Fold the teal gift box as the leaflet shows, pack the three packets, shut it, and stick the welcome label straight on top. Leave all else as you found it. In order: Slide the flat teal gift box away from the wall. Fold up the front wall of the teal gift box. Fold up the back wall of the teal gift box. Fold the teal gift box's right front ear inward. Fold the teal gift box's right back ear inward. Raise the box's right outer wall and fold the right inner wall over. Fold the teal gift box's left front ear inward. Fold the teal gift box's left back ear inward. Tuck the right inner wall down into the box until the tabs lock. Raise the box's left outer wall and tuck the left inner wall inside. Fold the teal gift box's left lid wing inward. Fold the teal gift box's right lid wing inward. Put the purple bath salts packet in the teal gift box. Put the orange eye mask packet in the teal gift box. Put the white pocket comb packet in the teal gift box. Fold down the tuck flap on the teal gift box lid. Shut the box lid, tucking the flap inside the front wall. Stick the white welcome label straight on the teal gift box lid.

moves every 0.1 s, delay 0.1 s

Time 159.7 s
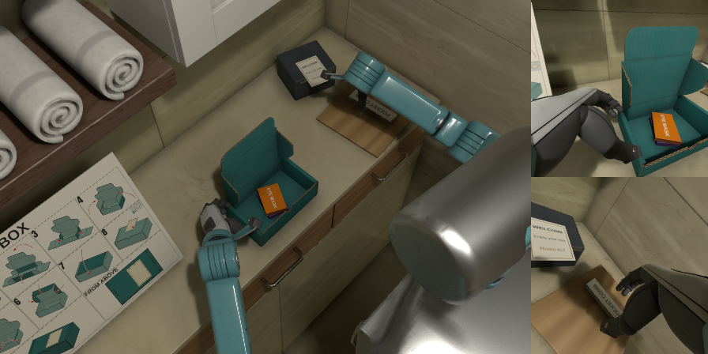C557 R551768477500600500555499584061t515509624i521585625m504585625e595739417 L471770395544578544573497432070t517496624i523412625m504410625e482754289

R506503513500510501500
hold
hold
hold
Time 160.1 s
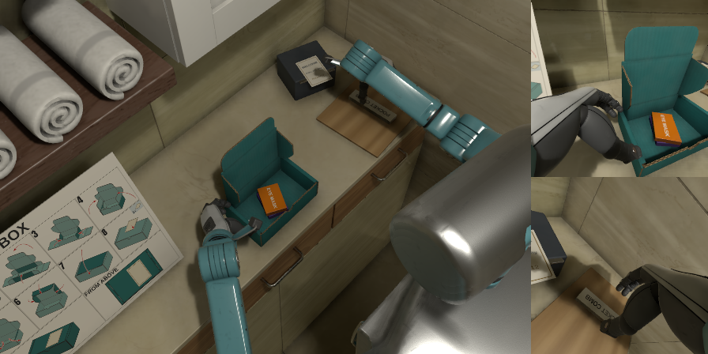C557 R553768482499600500567501574061t515509624i521585625m504585625e592737418 L471770395544578544573497432070t517496624i523412625m504410625e482754289

R500509502t500506500i500495500m500495500
R501517503
R502521503i500495500m500495500
R502521502t500504500i500495500m500495500
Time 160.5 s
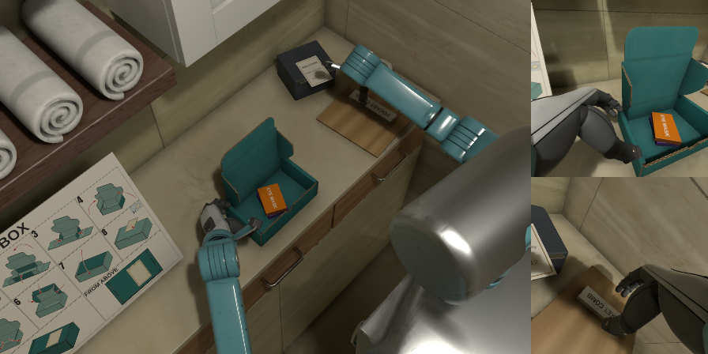C557 R554773483499600500567500575053t515513624i521580626m504581625e592738418 L471770395544578544573497432070t517496624i523412625m504410625e482754289

R501521502t500504500i500495500m500495500
R500520502t500504500i500495500m500495500
R499516501t500504500i500495500m500495500e501501499
R499511500t500504500i500495500m500495500
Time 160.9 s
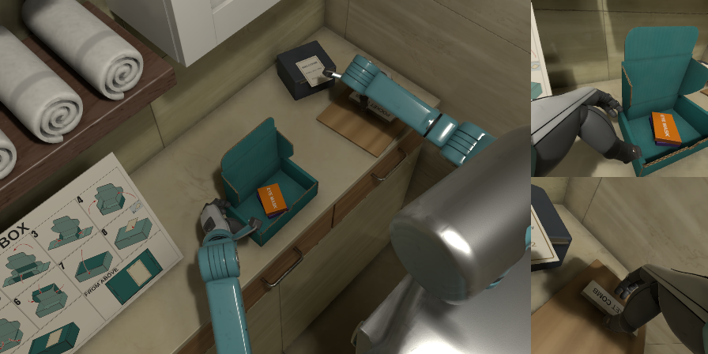C557 R554781483500600500567500574043t515517624i521575626m504575625e592739416 L471770395544578544574497432070t517496624i523412625m504410625e482754289

Rt500504500i500494500m500495500
Rt500504500i500494500m500495500
Rt500504500i500494500m500495500
Rt500504500i500494500m500495500
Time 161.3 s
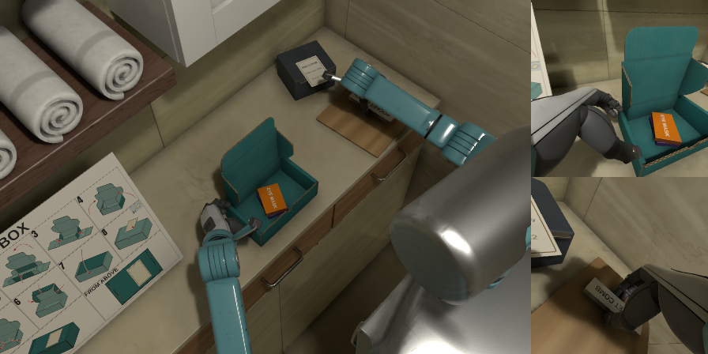C557 R554782483499600500567500575032t515522624i521569626m504569625e593739416 L471770395544578544573497432070t517496624i523412625m504410625e482754289

Rt500505500i500494500m500495500
Rt499500500i500493500m500495500
Rt500504499i500497499m500499499
R499503501t500508498i500495498m500499499
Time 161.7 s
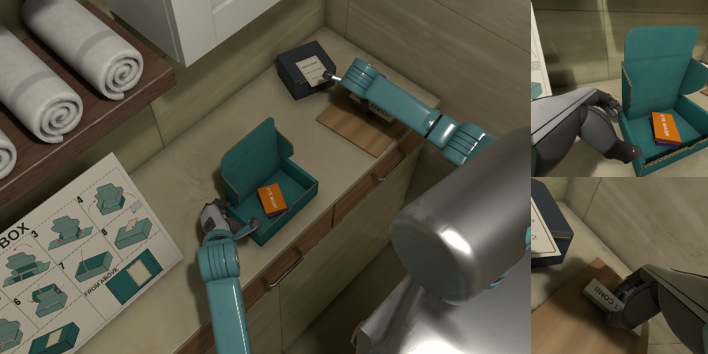C557 R554782483499600501567500575027t515522625i521564626m504564626e593739416 L471770395544578544573497432070t517496624i523412625m504410625e482754289

Rt501514497i500495498m500499499
Rt501512497
Rt501512498i499493498m500496499
hold
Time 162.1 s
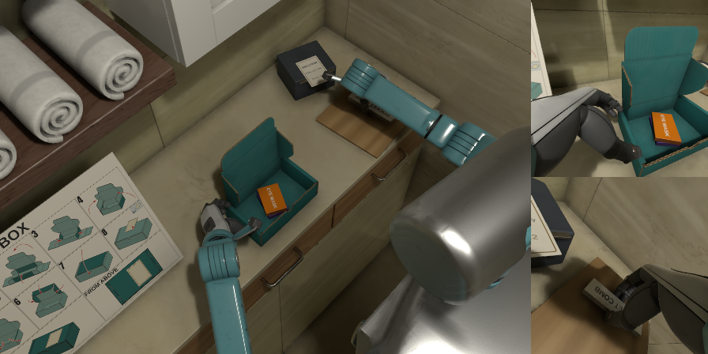C557 R554782483499600500567500575025t515525624i521564626m504565625e593740416 L471770395544578544573497432070t517496624i523412625m504410625e482754289

R499494501499497500500
R499479501499492500500
R498470498500487500500
R495473491500484500500
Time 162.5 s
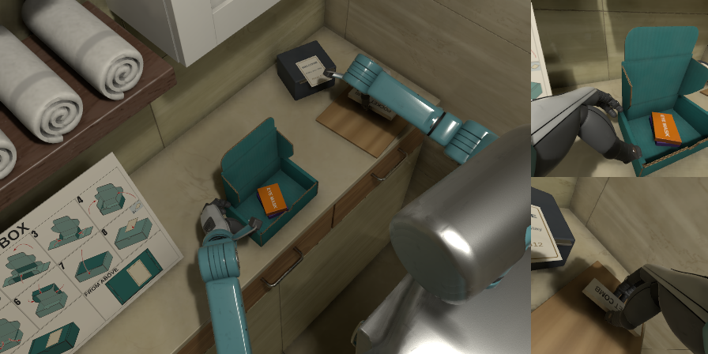C557 R554776483499600500561500579025t515524624i521564626m504565625e594739416 L471770395544578544574497432070t517496624i523412625m504410625e482754289

R492481484500482500500
R490487479499481499500
R488492477499481499500
R487495476500481500500
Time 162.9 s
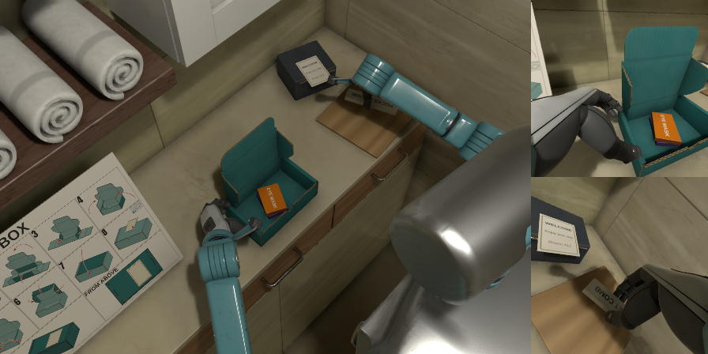C557 R550768473500600500534500594025t515524625i521564626m504565625e603740416 L471770395544578544573497432070t517496624i523412625m504410625e482754289

R488496476500481500500
R488496475499481500500e515501498
R487495476499481500500
R487496476499481500500
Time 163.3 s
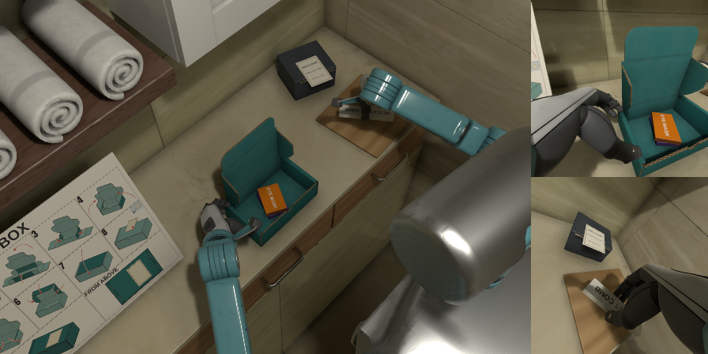C557 R546766464500600500510500599025t515524625i521564626m504565625e607741414 L471770395544578545573497432070t517496624i523412625m504410625e482754289

R487496476499481500500
R487497476499481500500
R486497476500481500500
R485498476500481500500
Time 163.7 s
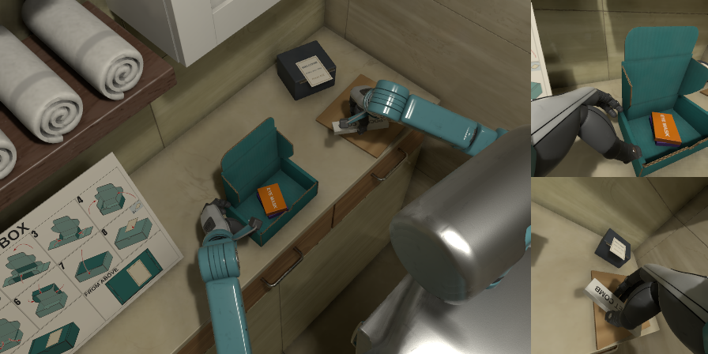C557 R541764453500600500482500598025t515524625i521564626m504565625e612741414 L471770395544578544573497432070t517496624i523412625m504410625e482754289

R484499477499481500500
R483500478499481500500
R483500478499481500500
R483501478500481500500
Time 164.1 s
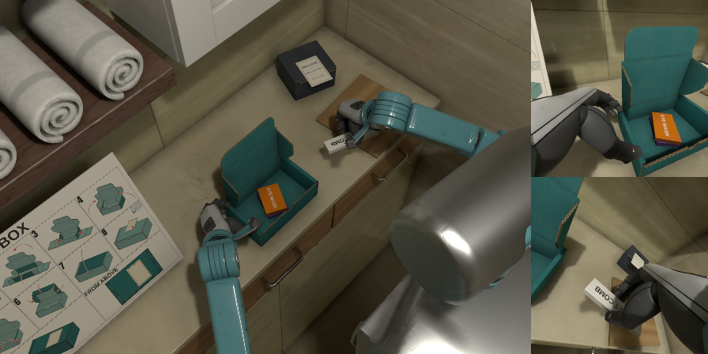C557 R534763442501600500456500590025t515524625i521564626m504565625e613742413 L471770395544578544574497432070t517496624i523412625m504410625e482754289

R482501478500481501500
R481501478499481500500
R481500479499481500500
R481501480499481500500
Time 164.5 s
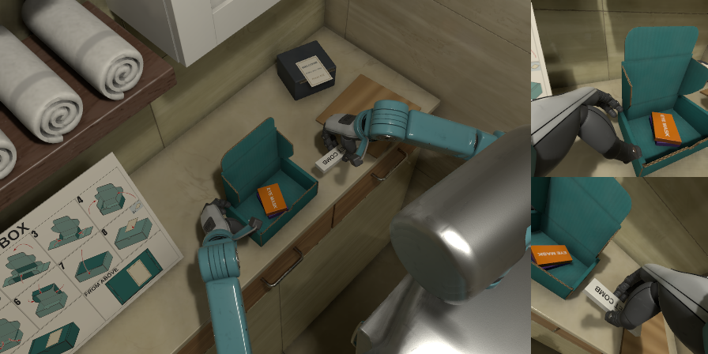C557 R527763432501600500433500574025t515524625i521564626m504565625e612742413 L471770395544578544573497432070t517496624i523412625m504410625e482754289

R478501477500483500500
R473501474500487500500e480502500
R468501469499492500500
R463501465
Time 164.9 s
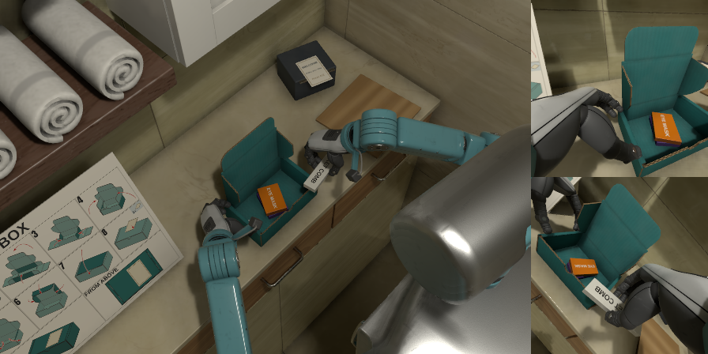C557 R517763421501600500418500557025t515524624i521564626m504565625e606742413 L471770395544578544574497432070t517496624i523412625m504410625e482754289

R458501467
R455501474500500501500
R456504488
R460510506
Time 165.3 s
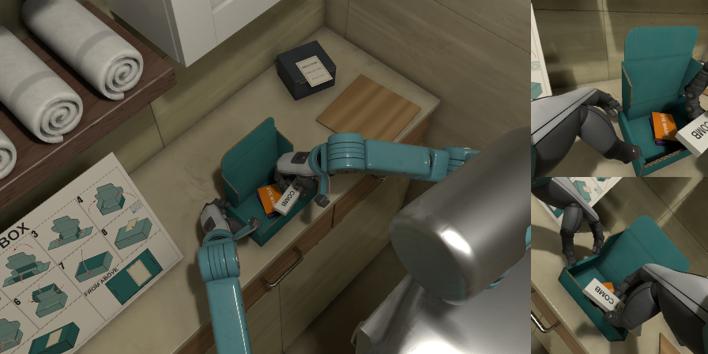C557 R500763408500600500417500556025t515525625i521564626m504565625e588745408 L471770395544578544574497432070t517496624i523412625m504410625e482754289

R471520514
R486531511
R496532505
R500523502
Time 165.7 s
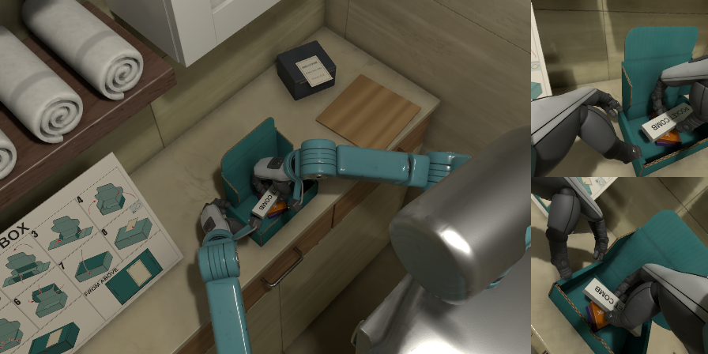C557 R490773411500600500417500556025t515525625i521564626m504565625e579745405 L471770395544578544574497432070t517496624i523412625m504410625e482754289

R500511502500500500500
hold
hold
hold
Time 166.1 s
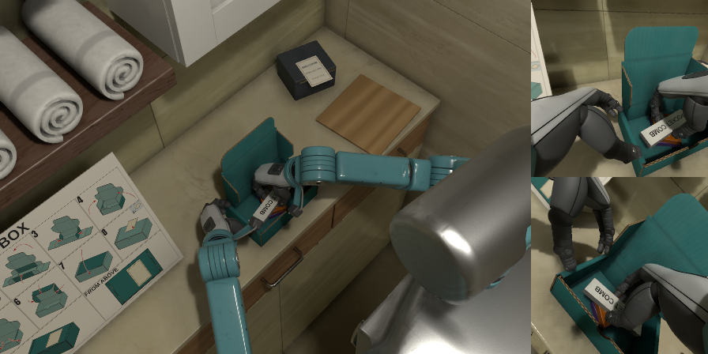C557 R490777411500600500417500556025t515525625i521564626m504565625e581747404 L471770395544578544573497432070t517496624i523412625m504410625e482754289

hold
R499501501t501506499i500496499m500498499
Rt501500500i500499500m500499500
R499502501t500499500i500501500m500501500
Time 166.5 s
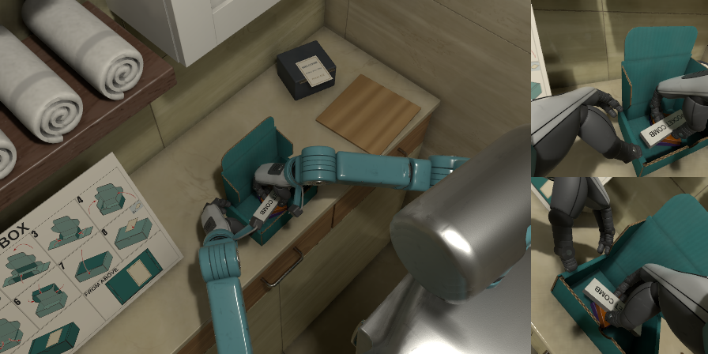C557 R490777412500600500417500556026t515524625i521565626m504565625e581747404 L472771395544578545574497432070t518496624i524411625m504410625e483754289

Rt500499500i500502500m500502500
Rt500498500i500503500m500503500
Rt500498500i500503500m500503500
Rt500493500i500510500m500508500
Ri500511500
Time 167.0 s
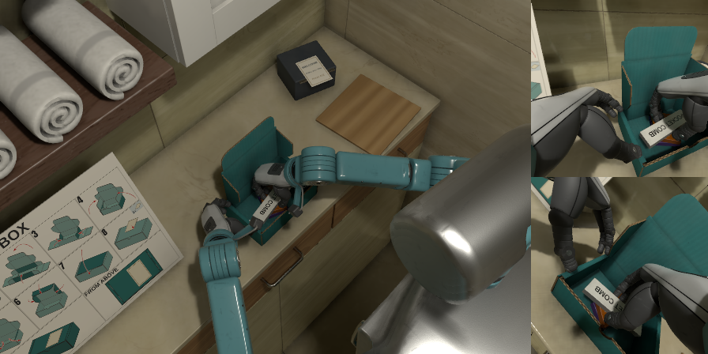C557 R490777411500600500417500556031t515521625i521567625m504568626e581747404 L472771395544578545574497432070t518496624i524411625m504410625e483754289

Ri500510500m500505500
Rt500500499i500506500
R499500501t500503500i500503499
R499499501t500503500i500498500
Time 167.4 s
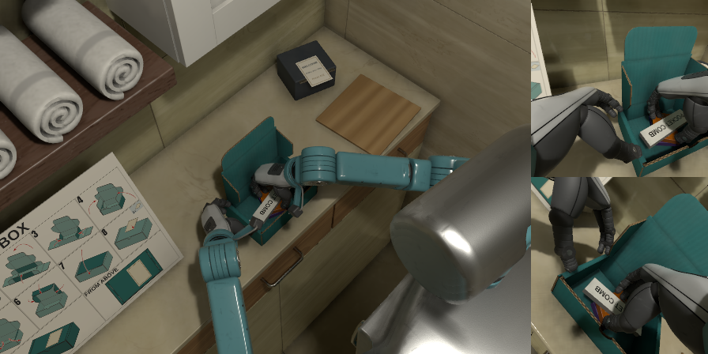C557 R490777411500600500417500556044t515517624i521578625m504574625e581747404 L472771395544578545574497432070t518496624i524411625m504410625e483754289

R500493501i500496500m500501500
R501482500
R502471498
R503462496i500499500e492490510
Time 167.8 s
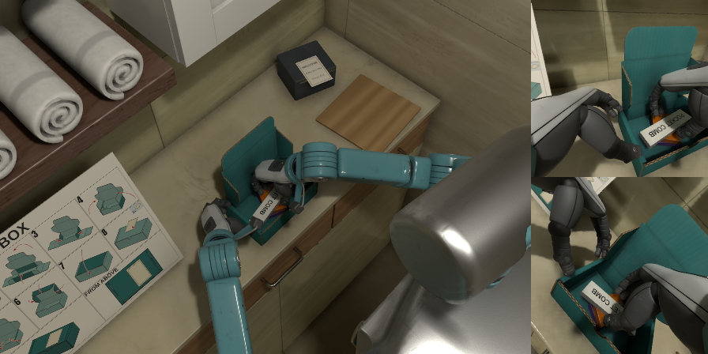C557 R491771411500600500417500556041t515519625i521575625m504575625e580746405 L472771395544578545574497432070t518496624i524411625m504410625e483754289

R506458500502501502500
R509459509507504506500
R509460514510507509500
R506459515511507510500
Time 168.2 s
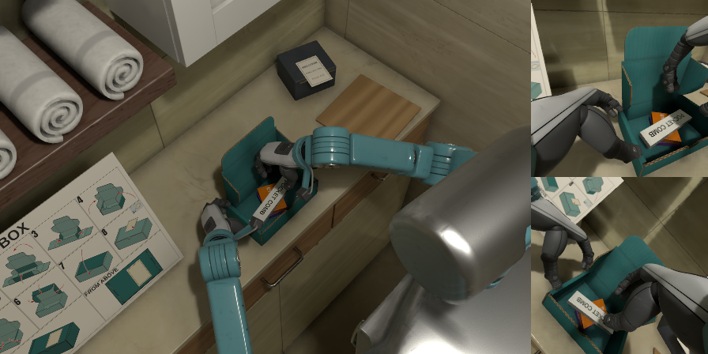C557 R494754413494600506419491559041t515519625i521574625m504575625e579742409 L472771395544578545574497432070t518496624i524411625m504410625e483754289

R502459513511507510500
R497459511511507510500
R490463513511507509500
R482472519510506508500
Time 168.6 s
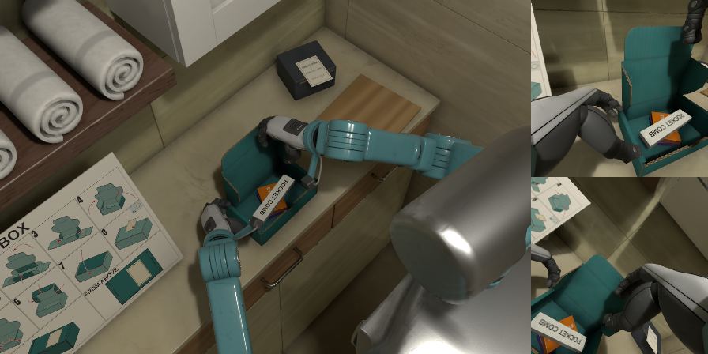C557 R492734419479594526430467564041t515519625i521574625m504575625e576738412 L472771395544578545574497432070t518496624i524411625m504410625e482754289

R478485522507504506500e489489506
R478497523
R483503518
R491504509
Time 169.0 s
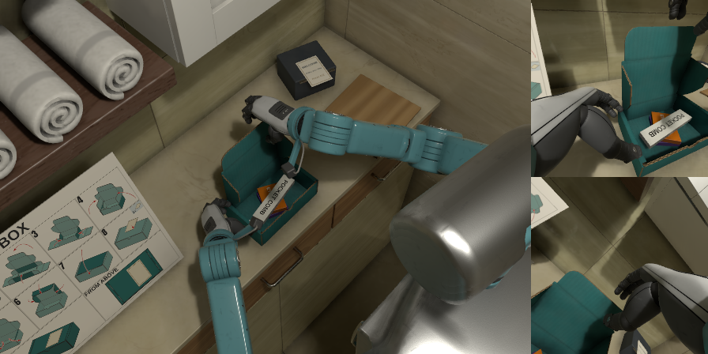C557 R485730427475591532434460564041t515519625i521574625m504575625e573735413 L472771395544578545574497432070t518496624i524411625m504410625e482754289

hold
R500501501
hold
R499502502t500503500i500497500m500497500
R499505502t500505500i500495500m500495500
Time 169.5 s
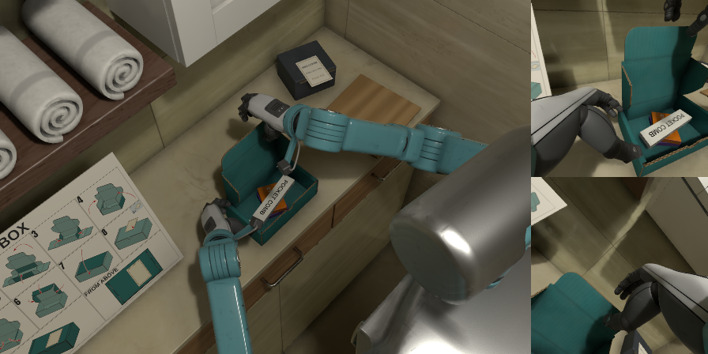C557 R484730428475591532434460564041t515519625i521574625m504575625e572735413 L472771395544578545574497432070t518496624i524411625m504410625e482754289

R498508502t500505500m500495500
R498510503t500505500i500495500m500495500
R498510503t500505500i500495500m500495500
R498511503t500505500i500495500m500495500
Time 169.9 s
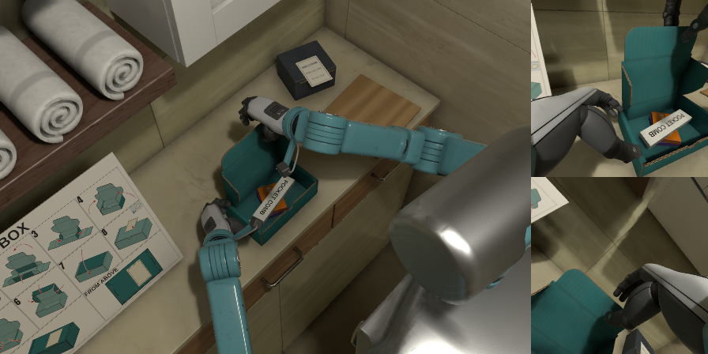C557 R483733428475591532434460564029t515524625i521568625m504569625e573735413 L472771395544578545574497432070t518496624i524411625m504410625e482754289

R498510502t500505500i500495500m500495500
R498506502t500505500i500495500m500495500
Rt500505500i500495500m500495500
Rt500505500i500495500m500495500
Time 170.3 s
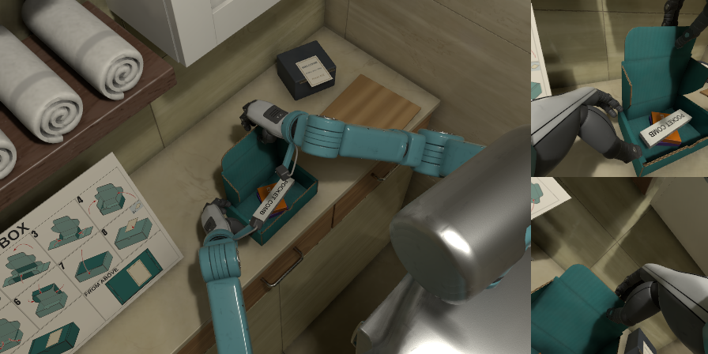C557 R483736429475591532434460564017t516530625i521562625m504562625e574737412 L472771395544578545574497432070t518496624i524411625m504410625e482754289

Rt499505500i500495500m500495500
Rt499505500i500495500m500495500
R500501501t500506500i500495500m500495500
R500501501501499502500t500506500i500494500m500495500
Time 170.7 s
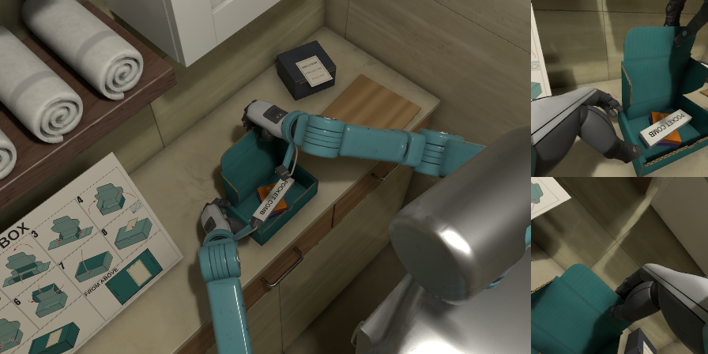C557 R483736429475591532434460564006t515536625i521556626m504556626e574737412 L472771395544578545574497432070t518496624i524411625m504410625e482754289

R501502500503499503500t500503500m500497500
R503503498507500507500t500506497i500497498m500499498
R504505497511501511500t501512496i500494497m500498498
R504508496513500513500t501515494i499492496m500497498
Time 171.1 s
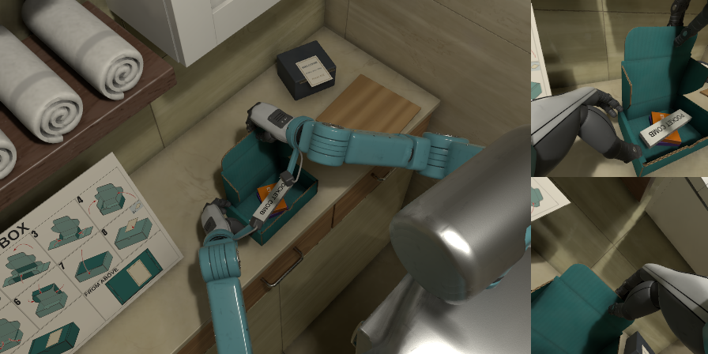C557 R484736428468587538438450560002t515537625i521554626m504554625e577739412 L472771395544578545574497432070t518496624i524411625m504410625e482754289

R504509497513500513500t501513495m500496498
R503512498513500513500e522513492
R502515499513500513500
R501518500513500512500t502510497m500495498
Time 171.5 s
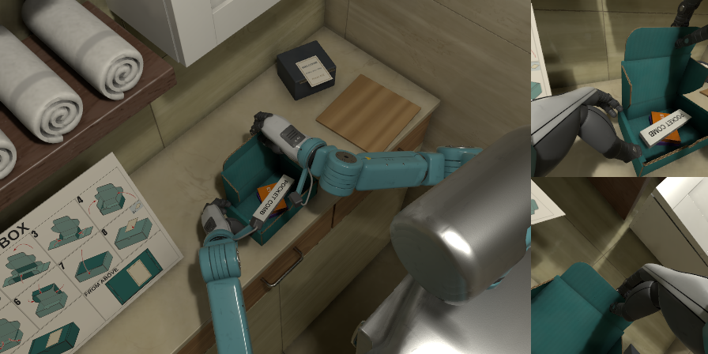C557 R485738427453570553450429549000t515540623i521556626m504555625e586745409 L472771395544578545574497432070t518495624i524411625m504410625e482754289

R500520501513500512500
R501522501513500512500t502507498i500489496m501493497
R502524499513500512500
R501526499512500512500
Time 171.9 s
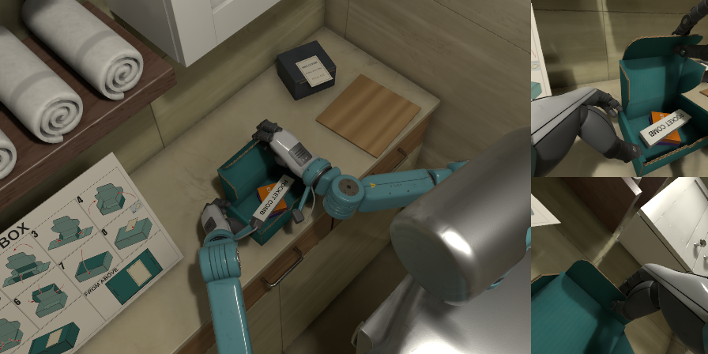C557 R486742426441548565465413534000t516544622i521557626m504557626e593750404 L472771395544578545574497432070t518495624i524411625m504410625e482754289

R500525499511500511500t500504499m500491496
R499520500507499506500
Rt501506498i499489496m500493497
R498512502499500499500
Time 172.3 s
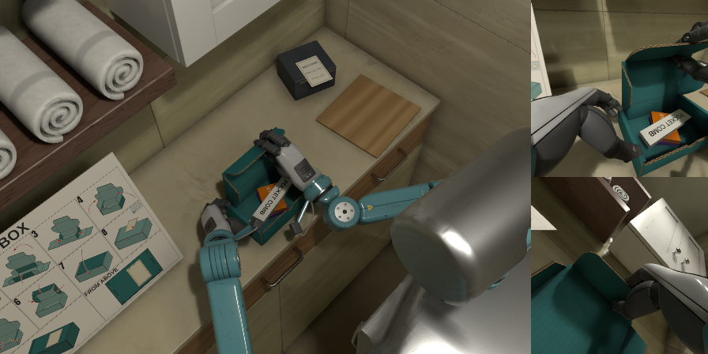C557 R486745425435530570478405521000t515545622i522558626m504558627e595753400 L472771395544578545574497432070t518495624i524410625m504410625e482754289

hold
Rt501505498
R498508502498499497500t500502499i499494498m500496498
R498503502497499496500t500499500i500499500m500499500
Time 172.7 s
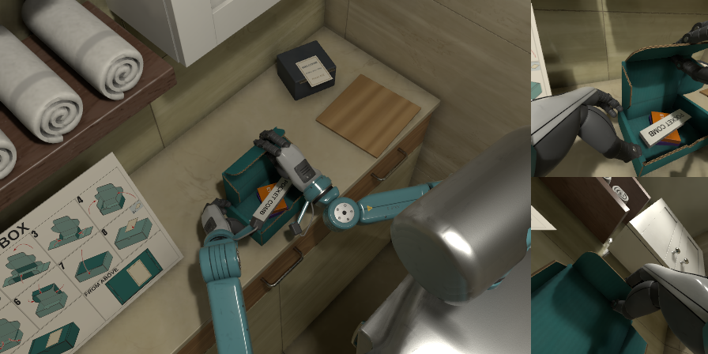C557 R486746425435531570478405521000t515546622i522559627m504559627e595753400 L472771395544578545574497432070t518495624i524410625m504410625e482754289

R499497502494499494500i500501500m500501500
R500493503490500490500t500498500i500501500m500501500e502496506
R500489503488500487500t500498500i500502500m500502500
R500485503487500486500t500498500i500502500m500503500
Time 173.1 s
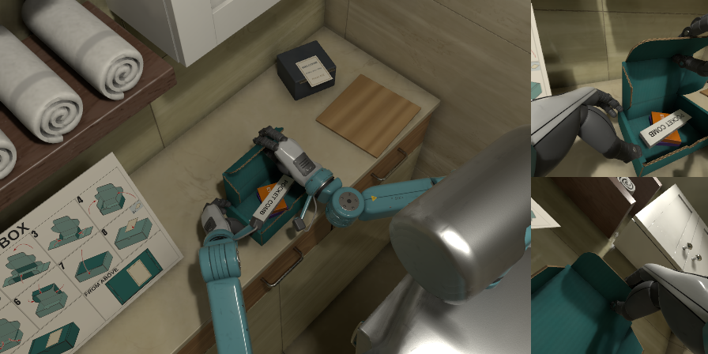C557 R486743426440547565465412533004t516542623i522561627m504561627e595751402 L472771395544578545574497432070t518496624i524411625m504410625e482754289

R499485502486500487500t500490501i500507499m500507499
R499487501486500487500t500487501i499506498m500505499
R498491501488499488500t500488501i499504499m500503499
R498494501491499490500t500494501i499500500
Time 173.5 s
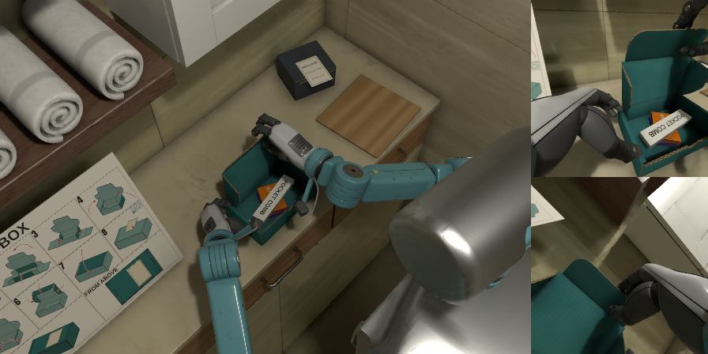C557 R487738426451569554450428547022t515530624i521567625m504566626e590748406 L472771395544578545574497432070t518496624i524411625m504410625e482754289

R498497501494500493500m500499499
hold
Ri500499500
R499501501
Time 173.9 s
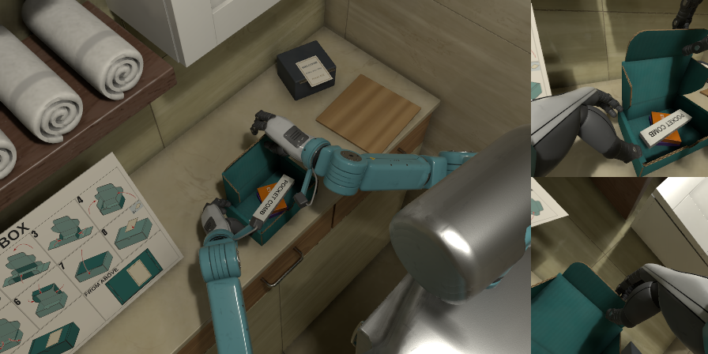C557 R487737425456574550446433551022t515528625i521565626m504565625e587747407 L472771395544578545574497432070t518496624i524411625m504410625e482754289

hold
Rt500503500i500496500m500498501
Rt500506500i500494500m500496501
Ri500494500m500495500
Rt500505500i500494500m500494500
Rt500505500i500494500m500494500
Rt500505500i500493500m500494500
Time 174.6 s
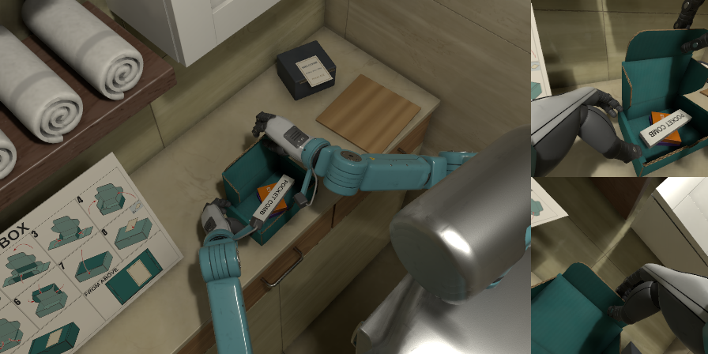C557 R487737425456574550446433551009t515534625i521558626m504559626e587747407 L472771395544578545574497432070t518496624i524411625m504410625e482754289

Rt500505500i500493500m500494500
Rt500505499m500494499
Rt500503499i500496498m500498499
Rt501510496i499492496m500498498
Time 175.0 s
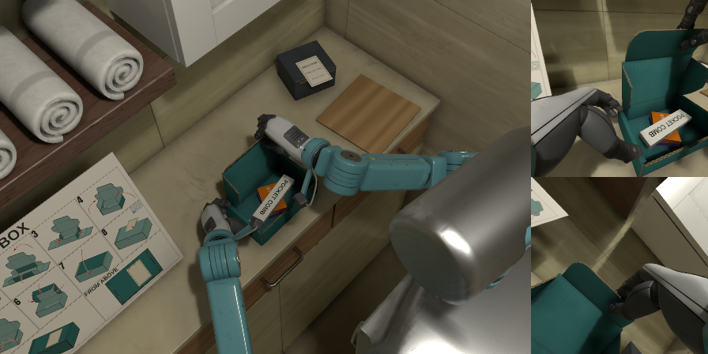C557 R487737425456574550446433551001t515538625i521553626m504553626e587747407 L472771395544578545574497432070t518496624i524411625m504410625e482754289

Rt501517493i499488495m500496497
Rt502519492i499488495m500495497
Rt502518493
Ri498487495
